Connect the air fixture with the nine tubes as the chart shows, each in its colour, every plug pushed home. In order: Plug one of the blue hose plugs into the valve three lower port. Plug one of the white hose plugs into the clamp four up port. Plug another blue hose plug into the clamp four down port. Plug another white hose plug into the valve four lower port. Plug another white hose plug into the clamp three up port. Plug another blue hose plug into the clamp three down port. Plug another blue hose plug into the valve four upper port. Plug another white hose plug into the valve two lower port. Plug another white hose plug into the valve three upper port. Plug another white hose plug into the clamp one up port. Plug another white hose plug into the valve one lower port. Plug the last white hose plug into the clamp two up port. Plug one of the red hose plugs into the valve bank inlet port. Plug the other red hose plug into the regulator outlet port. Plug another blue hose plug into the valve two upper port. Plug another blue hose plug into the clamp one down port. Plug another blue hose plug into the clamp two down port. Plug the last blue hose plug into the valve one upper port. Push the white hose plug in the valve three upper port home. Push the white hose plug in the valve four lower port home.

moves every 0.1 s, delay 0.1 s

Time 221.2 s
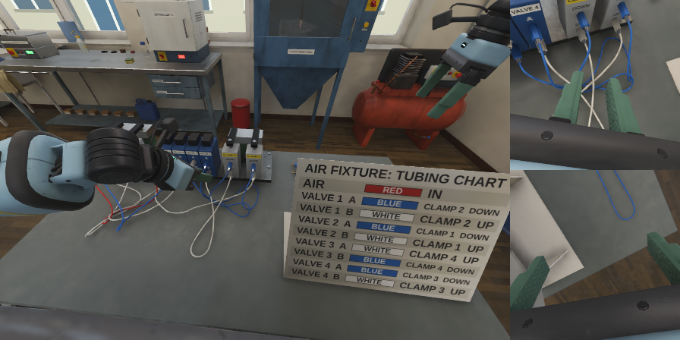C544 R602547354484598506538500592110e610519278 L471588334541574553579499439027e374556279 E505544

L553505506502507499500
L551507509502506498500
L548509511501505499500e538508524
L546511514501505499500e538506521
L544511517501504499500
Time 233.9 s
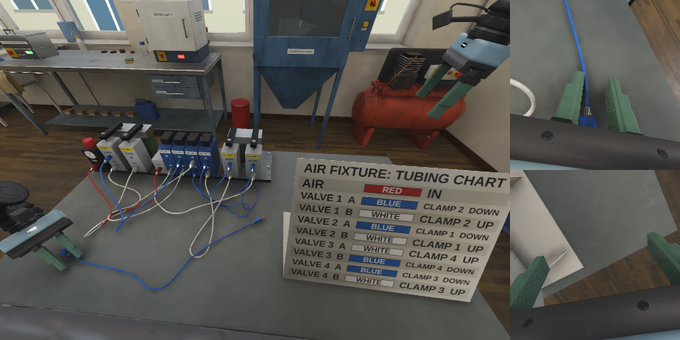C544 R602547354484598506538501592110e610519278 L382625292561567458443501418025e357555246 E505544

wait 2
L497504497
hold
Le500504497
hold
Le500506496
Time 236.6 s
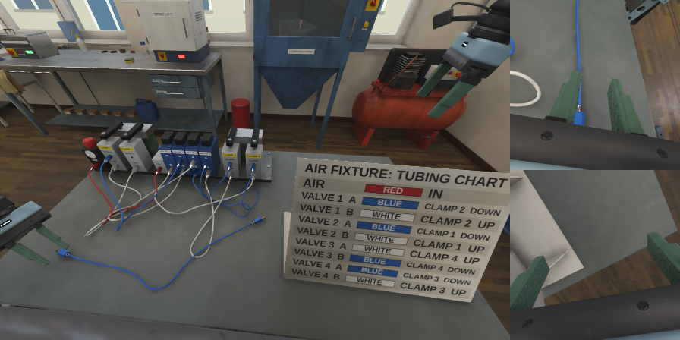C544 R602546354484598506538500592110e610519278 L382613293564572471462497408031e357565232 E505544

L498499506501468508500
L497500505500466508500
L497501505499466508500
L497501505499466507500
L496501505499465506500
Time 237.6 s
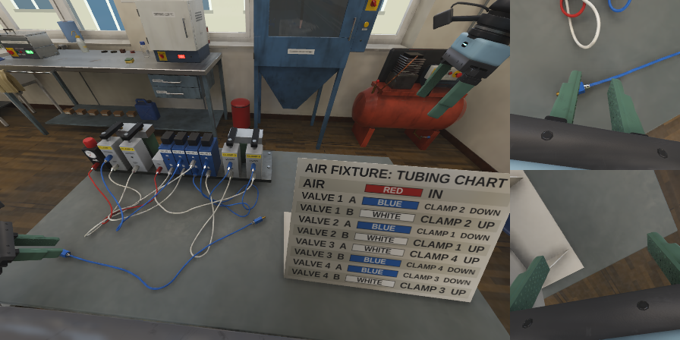C544 R602546354484598506538500592110e610519278 L379613298533587538577499436031e367584203 E505544

L495501502498464501500
L495500501499464501500
L495500501500465500500
L496500501500465500500
L495500500500464501500
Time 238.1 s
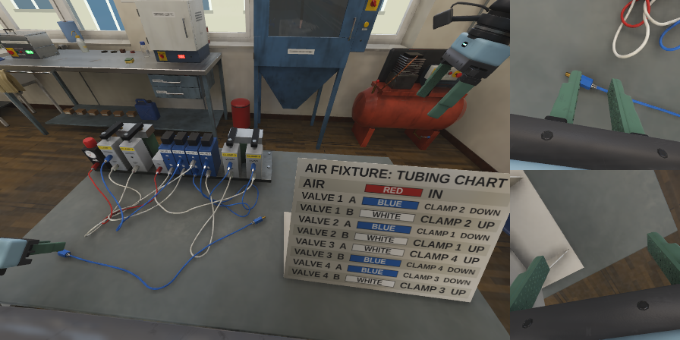C544 R602546354484598506538500592110e610519278 L376613299501588548600500498031e371588199 E505544

L495500499500464501500
L496501499500465500500
L496502499501467500500
L496505498501470500500
L497510498501475500500
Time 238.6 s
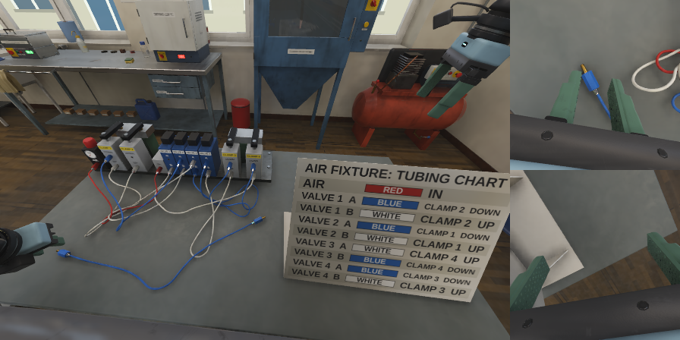C544 R602546354484598506538500592110e610519278 L374613299470587539580500560031e371592208 E505544

L499512499500481500500e500504512
L500512499500489500500
L499509499500495500500
hold
hold
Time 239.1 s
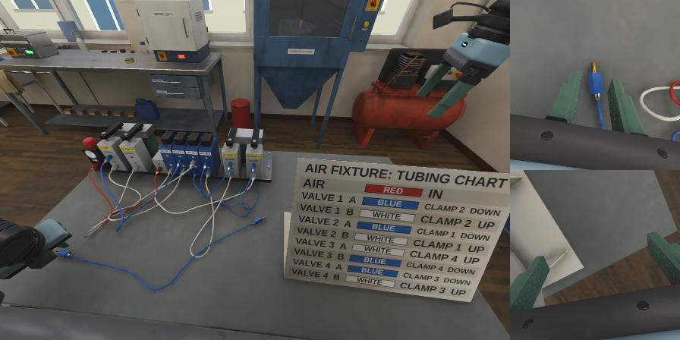C544 R602547354484598506538500592110e610519278 L373619298460587529558500582031e371595213 E505544

hold
L501501501500496500500
L501503502500492500500
L500504503500489501500
L500504503500486501500
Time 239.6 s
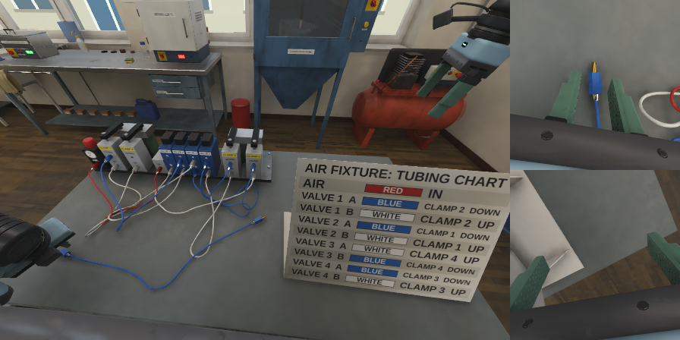C544 R602546354484598506538500592110e610519278 L373620298458587526553500585031e372596215 E505544

L500504502500486500500
L501505502500488500500e498499512
L500508501500491500500e495494507
L500510501500495500500e496495503
L500509500
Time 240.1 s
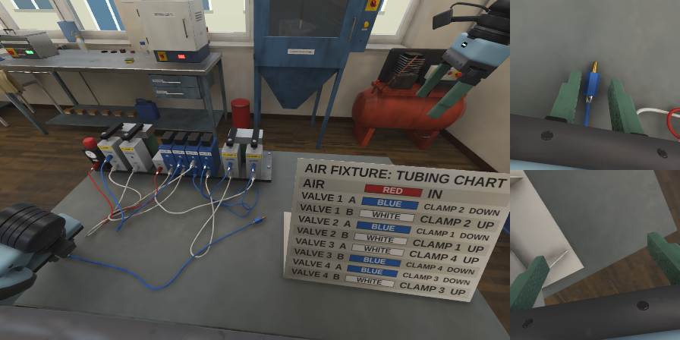C544 R602547354484598506538500592110e610519278 L373623300452586515531500595031e372596222 E505544

L500506500
L500504500
hold
hold
L500502500500500500469
hold
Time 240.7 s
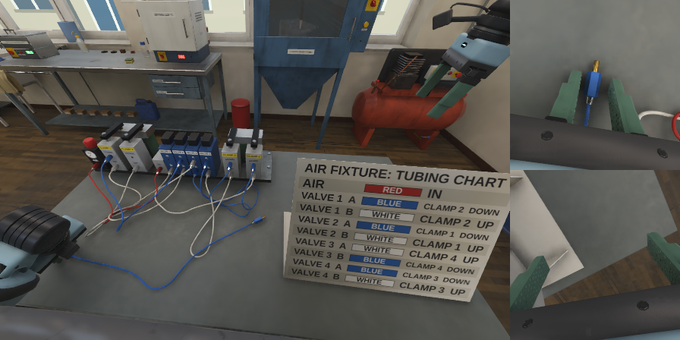C544 R602547354484598506538500592110e610519278 L373625300452586515530500595031e371596222 E505544

hold
L500502501500500499500
hold
hold
L500495502
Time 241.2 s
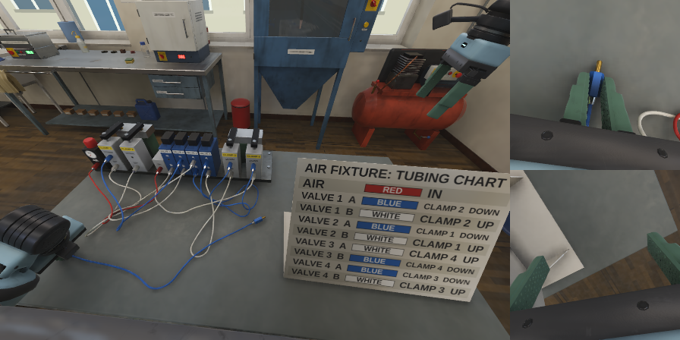C544 R602547354484598506538500592110e610519278 L373625299452586515530501595015e372596222 E505544

L501485504500502500500e490487505
L503471512501510500500e476465511
L505461522500519500500e468448515
L508459530500525500500e474448519
L511461536500528499500e484460519
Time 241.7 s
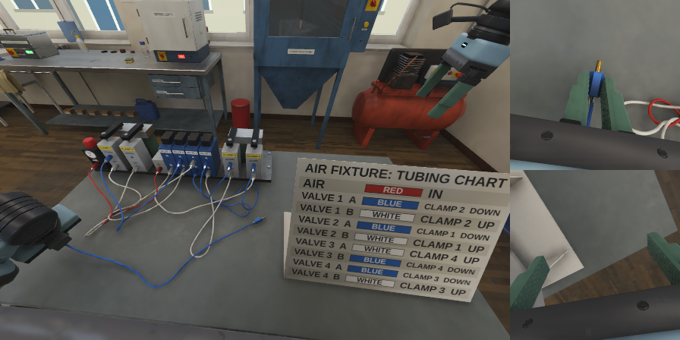C544 R602547354484598506538500592110e610519278 L374614305454586522544500590015e363583226 E505544

L513470541500530499500e491471521
L514478546500530500500e494476523
L514488545500527500500e497480524
L512493542501524500500e503496522
L512498542501523500500e511519525
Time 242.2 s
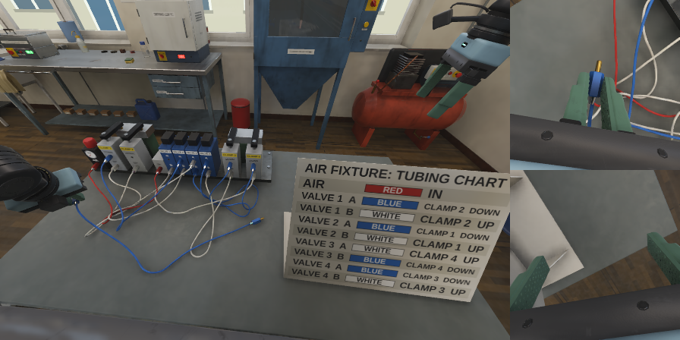C544 R602546354484598506538500592110e610519278 L381600327472587541583501555015e357565239 E505544

L515500547501526499500e516526531
L517503550500528500500
L518506551501529500500
L516510546501527500500
L511514534501518500500
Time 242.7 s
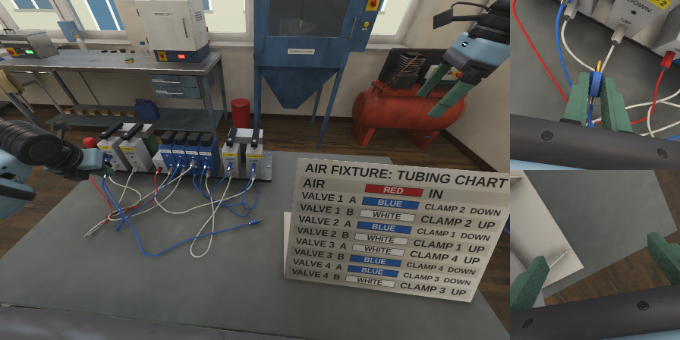C544 R602546354484599506538500592110e610519278 L388600352495587549600500509015e366575256 E505544

L506514523501509500500
L503510515
L501505508
L501502503
hold
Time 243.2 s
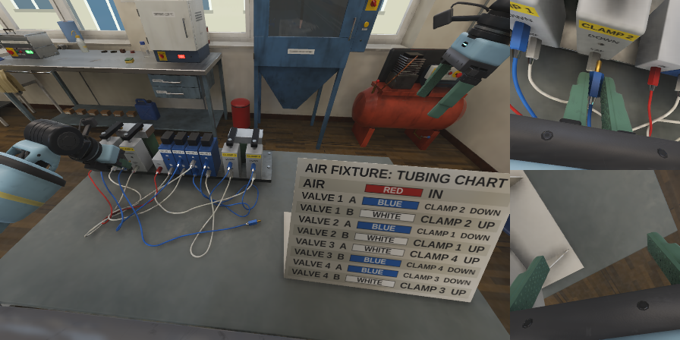C544 R602546354484598506538500592110e610519278 L391606364504586550600500491015e372580264 E505544

hold
hold
L500500502
L499499504501500500500
L499498505
L499498505501501500500
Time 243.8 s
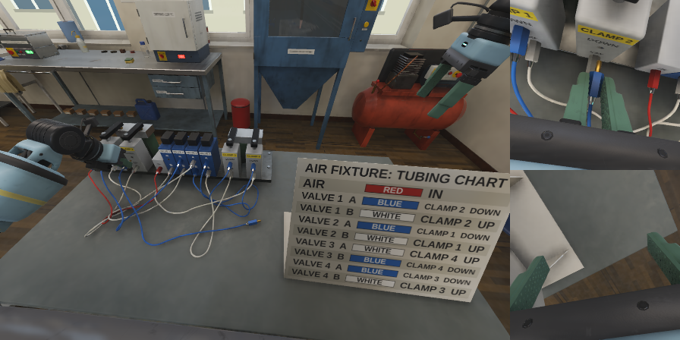C544 R602546354484598506538500592110e610519278 L391605365504586551600500492015e373580265 E505544

L500499505501501500500
L500500505501500500500
L500500506
L500500506
L501500505
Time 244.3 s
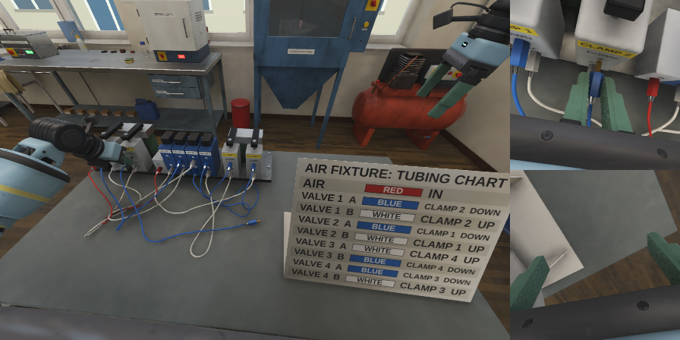C544 R602546354484598506538500592110e610519278 L391605368505585552600500491015e374580267 E505544

L501500505
L501500506
L501500508
L501500509
L501500509
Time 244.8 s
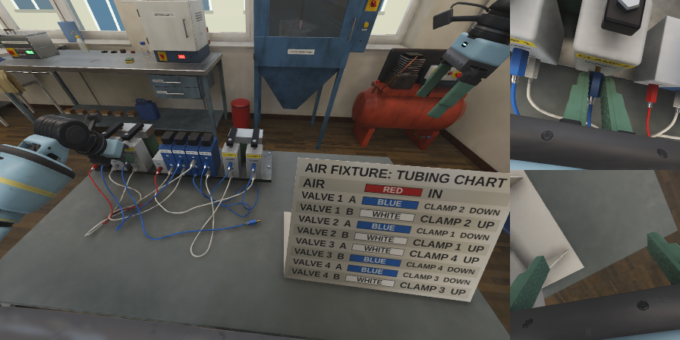C544 R602546354484598506538500592110e610519278 L391605370504586551600500491015e376580270 E505544

L501501510
L502501512
L502501512
L502501512
L502501515
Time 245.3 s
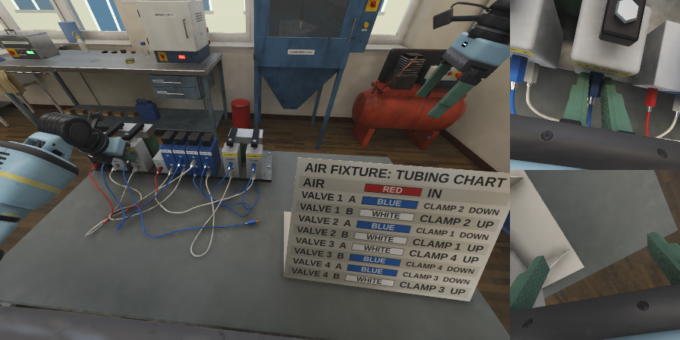C544 R602546354484598507538500592110e610519279 L391605372504586550600500491015e378580273 E505544

L500502503500500500500
L500501503502500500500
hold
hold
hold
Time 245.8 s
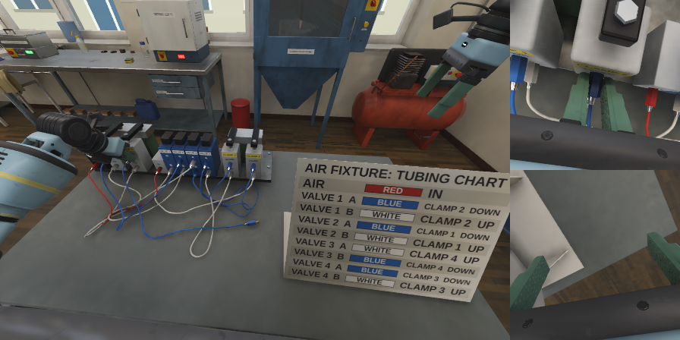C544 R602546354484598506538500592110e610519278 L391605372504587550600501491015e377579272 E505544

hold
L501500502502500499500
L501500500
L501500499502500500500
hold
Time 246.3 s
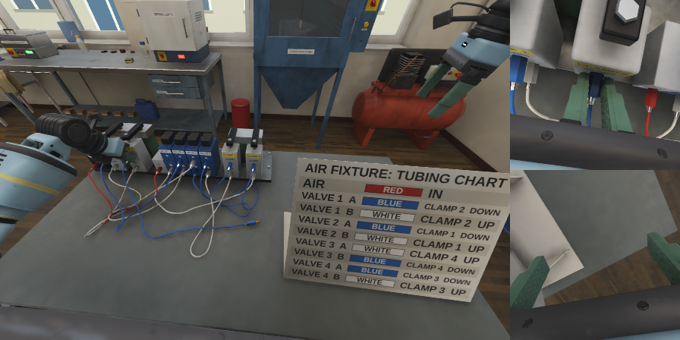C544 R602546354484598506538500592110e610519278 L391605371505586551600500491015e377580271 E505544

hold
L501500499500500500512
hold
L501500500
hold
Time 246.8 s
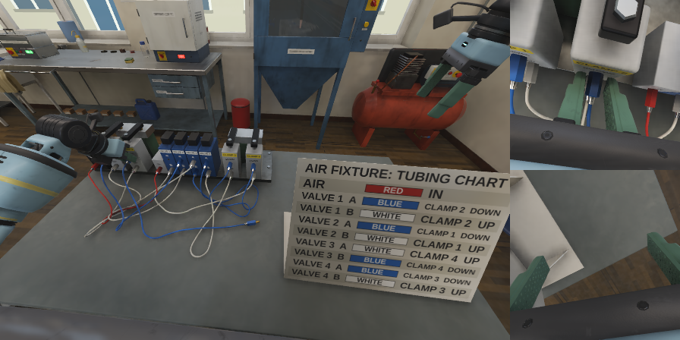C544 R602546354484598506538500592110e610519278 L391605371504585552600501491027e376580270 E505544

hold
hold
L500499499
L500493496
L500487491500501500480
L507481485500503500500
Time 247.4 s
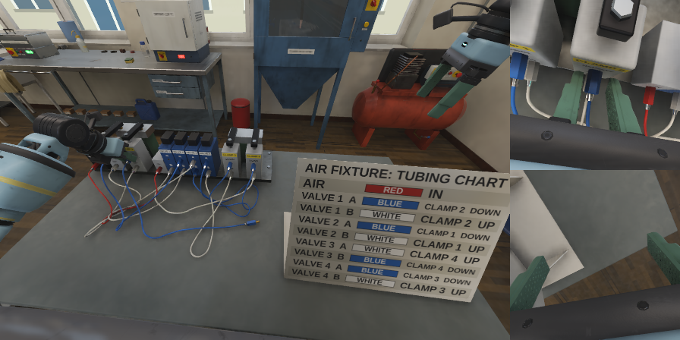C544 R602546354484598506538500592110e610519278 L392603370504585552600501491027e376580270 E505544

L518480479500506500500
L535488477500511500500
L551498477499516500500
L559503477499518500500
L560504477499519500500
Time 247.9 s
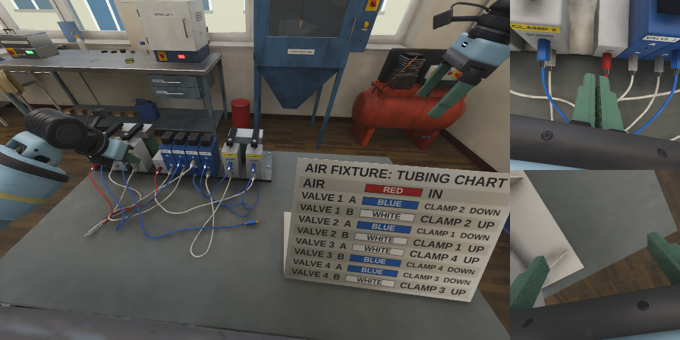C544 R602546354484598506538500592110e610519278 L409597359514586550596501472003e373579266 E505544

L560504477499520500500
L559504476500519500500
L559504476500519499500
L559504476499519499500
L559503476499519500500
